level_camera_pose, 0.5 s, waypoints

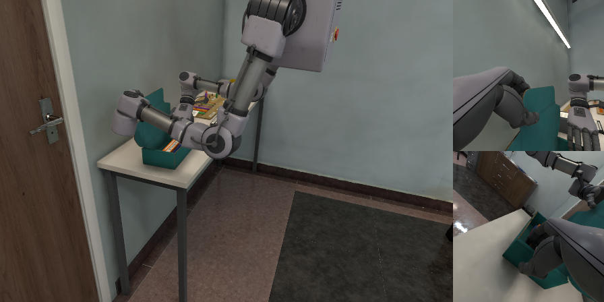R -149 571 1256, -3 98 -17, -14 -17 -98, 33, tips 15 23 124, 23 71 125, 5 71 125, -13 70 122, -33 72 109. L -287 392 1116, 25 49 84, 51 67 -54, 36, tips 15 -21 125, 23 -72 125, 5 -72 126, -13 -73 122, -34 -73 109. Base. Camera 624, 2 45 89, 100 -5 0
R463643564497598483486483402033t500500500i500500500m500500500r500500500l500500500 L428598529525549584551567446036t500500500i500500500m500500500r500500500l500500500 B500500500

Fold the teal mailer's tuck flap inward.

R463643564497598483486483402015t500508500i499490500m500490500r502488500l502491500
